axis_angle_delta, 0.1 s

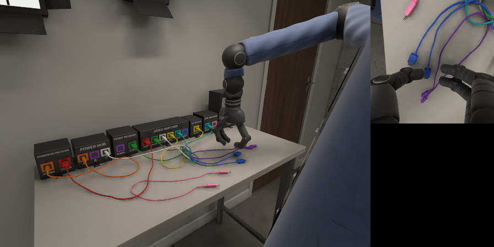R 597 -364 58, 3 -9 -100, 99 14 1, 31, tips 0 -28 159, 15 26 160, -15 26 160. Base. Camera 82 250 423, 77 -55 -33, -58 -81 0

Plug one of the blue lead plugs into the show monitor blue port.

position: -0.7 -2.5 -1.1; rotation: -0.09 0.02 -1.00 5.2; gripper: 3.1; thumb: 0.0 0.0 0.0; index: 0.0 0.0 0.0; middle: 0.0 0.0 0.0
base: 0.0 0.0 0.0
